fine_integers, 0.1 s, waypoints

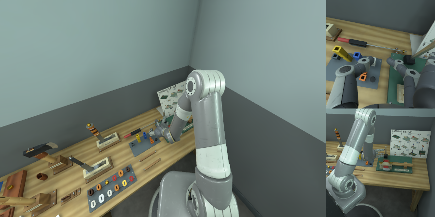R 515 287 138, 56 53 -64, 72 -69 5, 34, tips 0 -30 176, 30 125 157, 0 27 178, -30 122 159. Base. Camera 20 165 916, 68 7 -73, 10 -99 0
51459,28653,13774,-23838,-10481,-11540,3360,0,-2972,17568,3034,12479,15695,0,2717,17818,-3034,12215,15929,0,0,0

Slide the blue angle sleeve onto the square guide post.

49276,30268,13136,-23414,-10766,-11421,3375,0,-2990,17562,3034,12428,15754,0,2759,17812,-3034,12578,15620,4,1,-8
